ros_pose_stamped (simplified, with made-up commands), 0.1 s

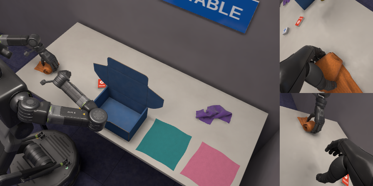R 320 -32 938, 8 11 -99, 58 80 14, 70, tips 15 4 125, 21 89 126, 4 89 125, -13 90 122, -28 91 109. L 368 239 824, -5 15 -99, -29 94 16, 73, tips 15 -3 125, 20 -91 126, 4 -90 125, -13 -91 122, -27 -90 108. Base. Camera -155 -1068 2297, 45 39 -81, 69 -72 4
right_pose: {position: {x: 0.3205, y: -0.0322, z: 0.9379}, orientation: {x: 0.307, y: 0.949, z: 0.066, w: 0.022}}
right_gripper: {position: 0.0698}
right_thumb: {thumb_x: 0.0152, thumb_y: 0.0041, thumb_z: 0.1248}
right_index: {index_x: 0.0210, index_y: 0.0889, index_z: 0.1256}
right_middle: {middle_x: 0.0039, middle_y: 0.0889, middle_z: 0.1254}
right_ring: {ring_x: -0.0126, ring_y: 0.0899, ring_z: 0.1217}
right_little: {little_x: -0.0276, little_y: 0.0908, little_z: 0.1087}
left_pose: {position: {x: 0.3685, y: 0.2388, z: 0.8237}, orientation: {x: 0.147, y: -0.986, z: -0.079, w: 0.014}}
left_gripper: {position: 0.0731}
left_thumb: {thumb_x: 0.0152, thumb_y: -0.0027, thumb_z: 0.1247}
left_index: {index_x: 0.0205, index_y: -0.0913, index_z: 0.1258}
left_middle: {middle_x: 0.0043, middle_y: -0.0904, middle_z: 0.1252}
left_ring: {ring_x: -0.0126, ring_y: -0.0905, ring_z: 0.1218}
left_little: {little_x: -0.0275, little_y: -0.0903, little_z: 0.1085}
base: {forward: 0.0000, left: 0.0000, turn_left: 0.000}

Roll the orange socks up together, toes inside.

right_pose: {position: {x: 0.3204, y: -0.0321, z: 0.9380}, orientation: {x: 0.308, y: 0.949, z: 0.066, w: 0.022}}
right_gripper: {position: 0.0702}
right_thumb: {thumb_x: 0.0153, thumb_y: 0.0039, thumb_z: 0.1248}
right_index: {index_x: 0.0209, index_y: 0.0899, index_z: 0.1256}
right_middle: {middle_x: 0.0039, middle_y: 0.0891, middle_z: 0.1254}
right_ring: {ring_x: -0.0126, ring_y: 0.0898, ring_z: 0.1217}
right_little: {little_x: -0.0279, little_y: 0.0921, little_z: 0.1086}
left_pose: {position: {x: 0.3680, y: 0.2405, z: 0.8237}, orientation: {x: 0.149, y: -0.986, z: -0.074, w: 0.013}}
left_gripper: {position: 0.0665}
left_thumb: {thumb_x: 0.0152, thumb_y: -0.0057, thumb_z: 0.1247}
left_index: {index_x: 0.0215, index_y: -0.0875, index_z: 0.1258}
left_middle: {middle_x: 0.0043, middle_y: -0.0854, middle_z: 0.1252}
left_ring: {ring_x: -0.0126, ring_y: -0.0856, ring_z: 0.1218}
left_little: {little_x: -0.0274, little_y: -0.0872, little_z: 0.1093}
base: {forward: 0.0000, left: 0.0001, turn_left: 0.000}
